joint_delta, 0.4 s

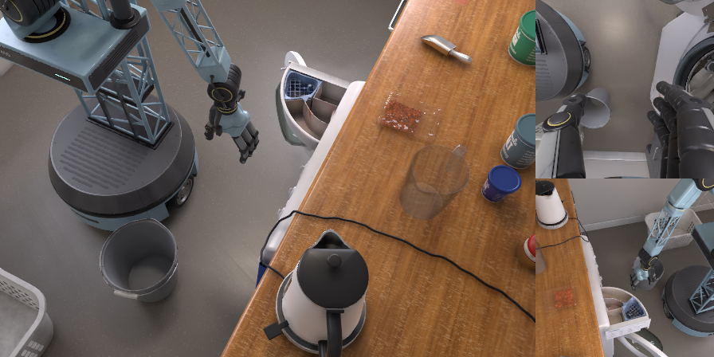R joints -86 46 8 115 -18 20 19, 27 578 674, 0 0 -100, 0 100 0, 118, tips 0 -79 180, 30 62 184, 0 62 184, -30 55 185. Torso joints 416. Camera 735 1042 1884, -46 -22 -86, -44 90 1

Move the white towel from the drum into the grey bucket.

R500500500499500500500480t500512500i500491499m500491499r500470497
